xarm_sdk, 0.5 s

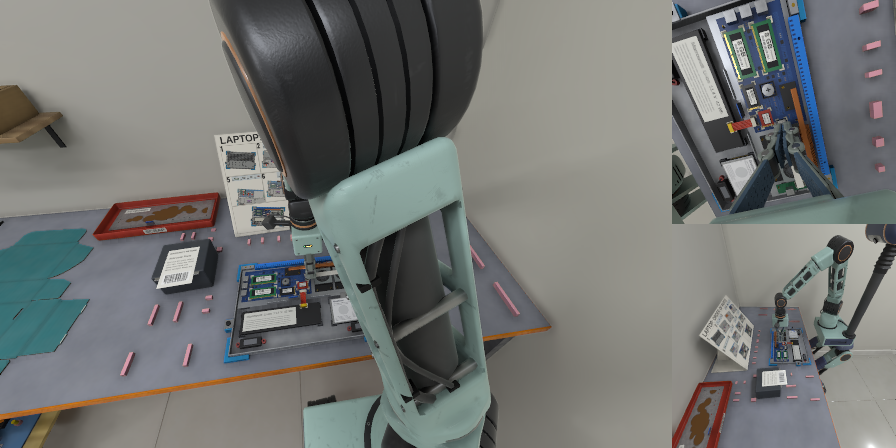R 396 133 837, 0 1 -100, 100 1 0, 0. Base. Camera 1 123 1384, 71 -10 -69, -14 -99 0
arm.set_servo_cartesian([396.5, 133.3, 837.3, -179.8, -0.3, 90.5])
arm.set_gripper_position(2)
base.move(0.0, 0.0, 0.0)

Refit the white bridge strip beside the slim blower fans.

arm.set_servo_cartesian([396.3, 132.4, 836.4, -179.7, 0.2, 90.5])
arm.set_gripper_position(94)
base.move(-0.1, 0.1, 0.0)
